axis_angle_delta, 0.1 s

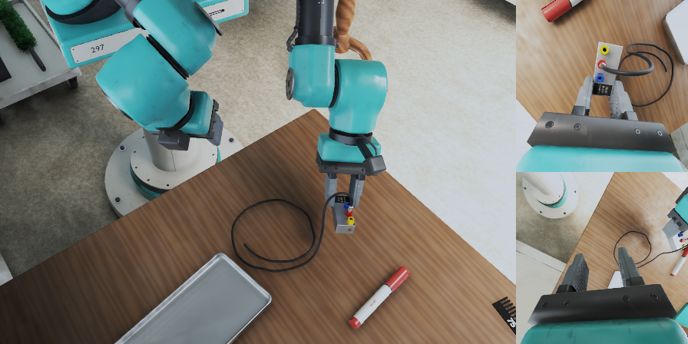R 677 -110 984, -24 40 -89, 65 75 16, 49. L 811 84 850, 43 -30 -85, -47 -88 7, 29. Camera 1184 -269 1562, -54 28 -79, 46 89 0

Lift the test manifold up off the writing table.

right position: 2.9 2.3 -0.1; rotation: 0.41 0.44 -0.80 9.4; gripper: 4.6
left position: -0.7 -0.4 0.5; rotation: -0.13 -0.25 -0.96 9.1; gripper: 0.0
